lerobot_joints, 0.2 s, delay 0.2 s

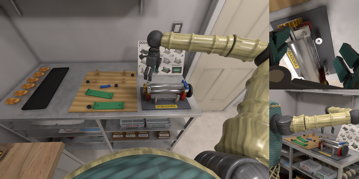R joints 114 63 72 117 -80 -89 11, 643 -321 1047, 0 -1 -100, 65 -76 1, 96. Torso joints 647. Base. Head -19 45. Camera 127 -27 1498, 66 -23 -71, -32 -95 0
{"j1.pos": 113.5, "j2.pos": 63.4, "j3.pos": 71.6, "j4.pos": 116.7, "j5.pos": -79.8, "j6.pos": -88.7, "j7.pos": 11.2, "grip.pos": 85, "t1.pos": 647.4, "forward.pos": 0.0, "left.pos": 0.0, "turn_left.pos": 0.0, "pan.pos": -18.9, "tilt.pos": 45.3}

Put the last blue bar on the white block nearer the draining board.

{"j1.pos": 109.7, "j2.pos": 50.5, "j3.pos": 71.5, "j4.pos": 110.2, "j5.pos": -79.4, "j6.pos": -83.1, "j7.pos": 32.3, "grip.pos": 86, "t1.pos": 647.1, "forward.pos": 0.1, "left.pos": 0.0, "turn_left.pos": 0.0, "pan.pos": -18.9, "tilt.pos": 45.3}
